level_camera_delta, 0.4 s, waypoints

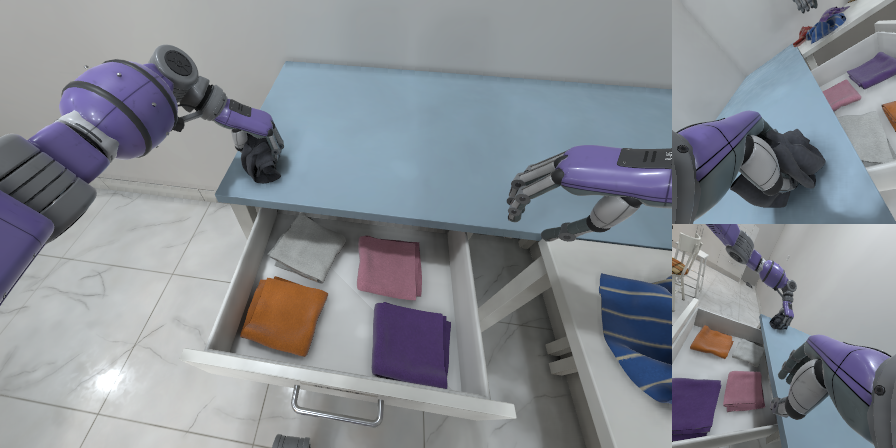R 256 295 215, -14 98 11, -77 -18 62, 30, tips 15 24 124, 21 69 125, 4 70 125, -12 70 121. L -155 426 479, 9 100 1, -99 9 -12, 21, tips 15 -23 125, 21 -61 126, 4 -58 126, -13 -54 122. Base. Head 9 54. Camera 1267, 0 81 58, 100 0 0

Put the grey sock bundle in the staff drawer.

R500500500500500500501t500500500i500500500m499500500r499499501 L501489499500500500485t499496499i500502499m500501500r500502500 B500500500
